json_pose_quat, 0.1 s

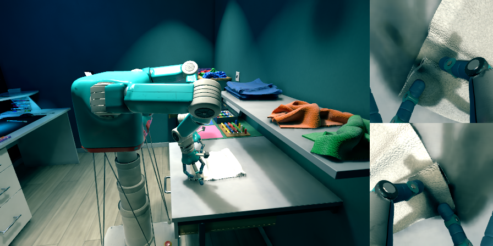R 342 -137 779, 26 0 -96, -95 -18 -26, 28, tips 0 -21 123, 96 0 109, 0 20 123, -96 0 108. L 372 75 778, 26 -1 -96, 94 -24 26, 28, tips 0 21 123, 96 0 108, 0 -20 123, -96 0 109. Base. Camera 267 -899 1298, 4 94 -33, 100 -5 -3
{"right": {"position": [0.342, -0.137, 0.779], "rotation": [0.084, -0.762, 0.634, -0.102], "gripper": 0.028, "thumb": [0.000, -0.021, 0.123], "index": [0.096, 0.000, 0.109], "middle": [0.000, 0.020, 0.123], "ring": [-0.096, 0.000, 0.108]}, "left": {"position": [0.372, 0.075, 0.778], "rotation": [0.087, 0.779, 0.612, 0.101], "gripper": 0.028, "thumb": [0.000, 0.021, 0.123], "index": [0.096, 0.000, 0.108], "middle": [0.000, -0.020, 0.123], "ring": [-0.096, 0.000, 0.109]}, "base": [0.000, 0.000, 0.000]}

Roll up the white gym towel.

{"right": {"position": [0.342, -0.138, 0.770], "rotation": [0.089, -0.761, 0.634, -0.107], "index": [0.095, 0.000, 0.109], "ring": [-0.097, 0.000, 0.108]}, "left": {"position": [0.372, 0.075, 0.770], "rotation": [0.093, 0.778, 0.611, 0.108]}}
